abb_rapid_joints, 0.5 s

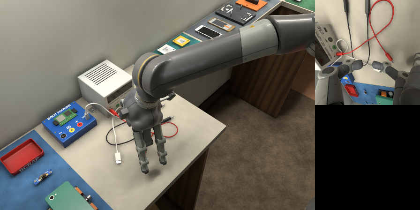R joints 53 67 84 111 117 -78 100, 648 32 63, 31 2 -95, -90 33 -28, 22, tips 0 -23 158, 30 124 157, 0 22 160, -30 125 157. Torso joints 669. Camera 251 394 754, 43 -52 -74, -77 -64 0
MoveAbsJ [53.2,67.1,84.2,110.7,116.9,-78.3,100.0], vmax, fine, tool0;
g_MoveTo 22.0;
Set_thumb [0.0,-23.4,157.7];
Set_index [30.3,124.4,157.0];
Set_middle [0.0,21.9,159.8];
Set_ring [-30.3,124.7,156.8];
Set_torso [669.4];

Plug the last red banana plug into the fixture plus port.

MoveAbsJ [46.9,67.5,84.5,106.0,132.7,-95.6,72.2], vmax, fine, tool0;
g_MoveTo 21.8;
Set_thumb [0.0,-23.2,158.3];
Set_index [30.3,124.5,156.9];
Set_middle [0.0,22.0,159.7];
Set_ring [-30.3,125.1,156.4];
